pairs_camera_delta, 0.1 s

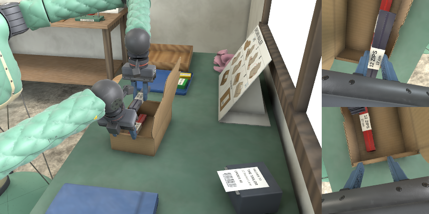R -116 85 985, 13 55 83, 97 12 -23, 54. L -75 -38 1128, 1 86 51, -97 -12 22, 27. Base. Camera 650, -1 -86 -51

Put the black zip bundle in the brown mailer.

R: position x=+0 y=+8 z=+5 rotation rx=-0.7 ry=-0.1 rz=+0.3 grip=+1 | L: position x=-11 y=+22 z=-36 rotation rx=+0.0 ry=+0.8 rz=+0.6 grip=-3
